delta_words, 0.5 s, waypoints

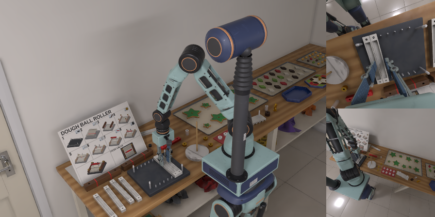R -62 1138 1355, -1 100 0, -81 -1 -59, 33. Base. Camera 1210, -3 52 85, 100 6 0

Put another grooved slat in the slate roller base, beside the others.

R left 18 up 55 away 74 ccw 17 B500500500
